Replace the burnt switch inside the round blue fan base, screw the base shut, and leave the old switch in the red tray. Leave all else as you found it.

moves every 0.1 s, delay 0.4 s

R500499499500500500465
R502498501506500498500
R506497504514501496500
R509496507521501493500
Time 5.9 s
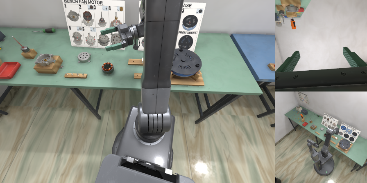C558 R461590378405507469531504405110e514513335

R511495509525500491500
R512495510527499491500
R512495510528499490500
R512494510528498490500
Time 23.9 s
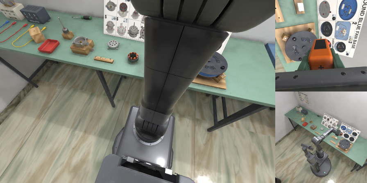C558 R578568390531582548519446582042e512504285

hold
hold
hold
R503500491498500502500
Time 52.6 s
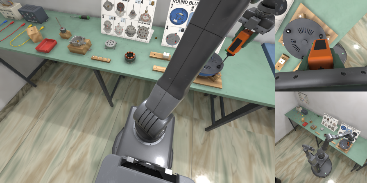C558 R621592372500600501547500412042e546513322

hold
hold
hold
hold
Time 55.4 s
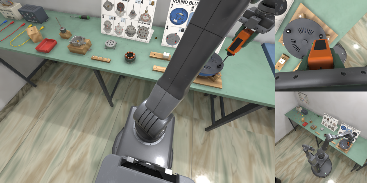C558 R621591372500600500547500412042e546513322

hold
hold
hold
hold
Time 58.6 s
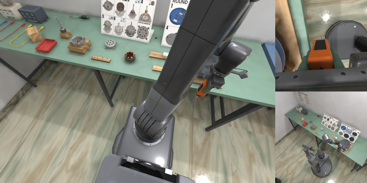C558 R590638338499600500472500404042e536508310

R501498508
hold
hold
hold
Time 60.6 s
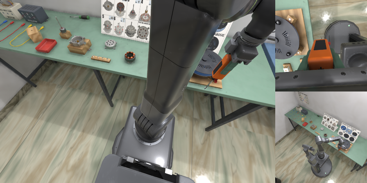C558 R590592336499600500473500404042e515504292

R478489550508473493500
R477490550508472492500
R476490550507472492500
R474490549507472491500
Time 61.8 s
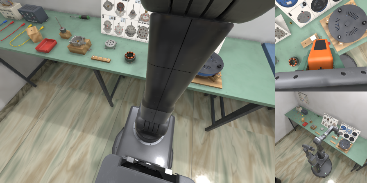C558 R560570390512593533578512439042e513504287

R446498510505473493500
R445499507505474494500
R445499505505474493500
R445499504505474493500
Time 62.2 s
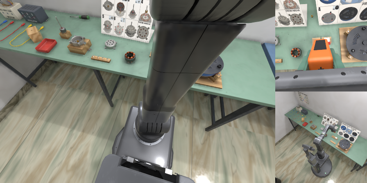C558 R538568400508590544598502479042e514504285

R446499504506475493500
R449499504507476493500
R459499503506481494500
R471499502504487496500
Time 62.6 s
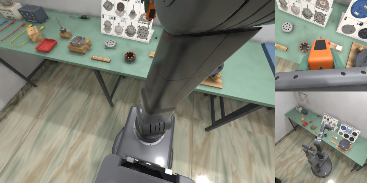C558 R515568404499586551598491517042e516504283

R485499501502493498500
R495499500
hold
R501499500501500500500
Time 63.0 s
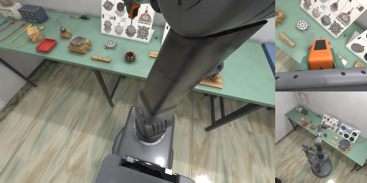C558 R495568406491582556587479545042e518504283

hold
hold
hold
hold
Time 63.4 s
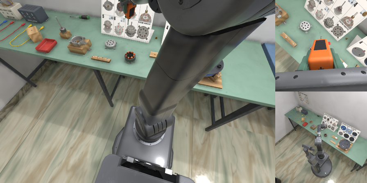C558 R493568406489582556585478548042e518504284

R501499499
R502499500
R502499500
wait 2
B500502500
B500507500
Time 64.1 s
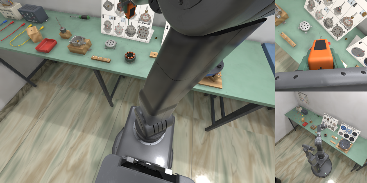C558 R493568406490582557585477548042e518504284

B501514500
B501521500
B501529500
B502536500
B502542500
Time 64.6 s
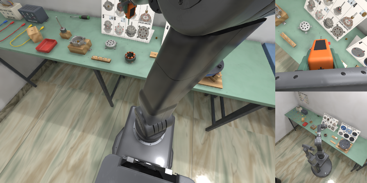C558 R493568406489582557585478548042e517504284

B502548500
B502553500
B503558501
B503562501
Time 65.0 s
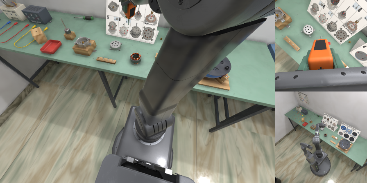C558 R493568406489582557585478548042e517504284

B503566500
B503568500
B503570500
B503572500
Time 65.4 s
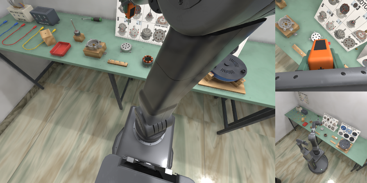C558 R493568406490582557585478548042e517504284

B503572500
B503572500
B504571500
B504569500
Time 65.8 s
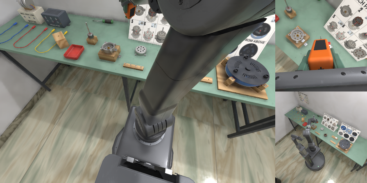C558 R493568406490582557585477548042e518504284

B503566501
B502562501
B502558500
B503554500
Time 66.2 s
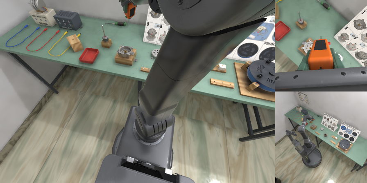C558 R493568406490582557585477548042e518504284

B502549500
B502542500
B502536500
B501529500
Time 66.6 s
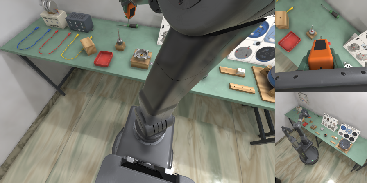C558 R493568406490582557585477548042e518504284

B501522500
B501515500
B500508500
hold
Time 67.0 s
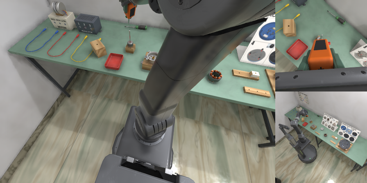C558 R493568406490582557585477548042e518504284

hold
hold
hold
R489499503497500500500
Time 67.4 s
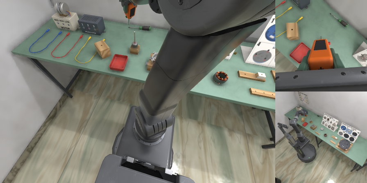C558 R494568406490582557585477548042e518504284

R477499507494500500500
R465500511491500499500
R457500513490499499500
R453500515489499499500
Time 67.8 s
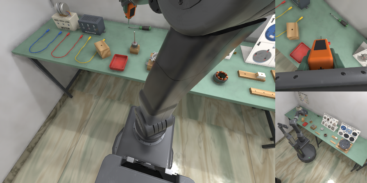C558 R493568406490582557585477548042e518504284

R453501516488500500500
R454501516488500500500
R454502515489499499500
R456505515489499499500
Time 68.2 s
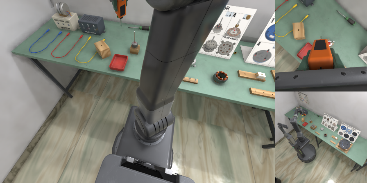C558 R479568411491588546584483551042e512504296

R458509516488500499500
R465517516488500498500
R472524515489500497500
R483530514490500496500
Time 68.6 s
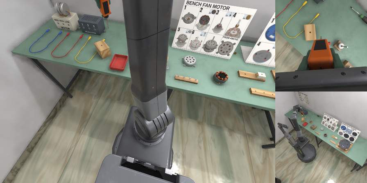C558 R459569418492595529584491554042e499508315

R491533512492500496500
R495529509494500497500
R497520505495500498500
R499509502
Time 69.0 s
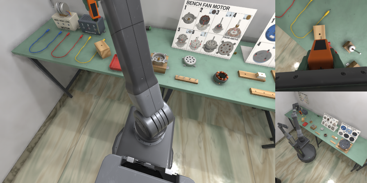C558 R443577425495599511584498555042e485518334

R500502500499500499500
hold
hold
hold
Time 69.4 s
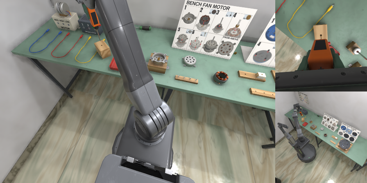C558 R440590430500600500584500555042e478526345

hold
R501497498
R501497497
hold
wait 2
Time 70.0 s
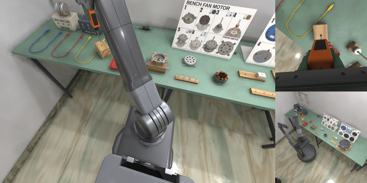C558 R440591430501600499584500555042e478527346

R501504499
R501509498
R501510498
R501508498
R501508499
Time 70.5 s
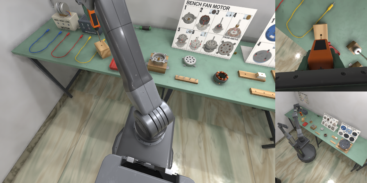C558 R440590430501600499584500555042e478527346

R501508499
R501510499
R501512498
R501517498
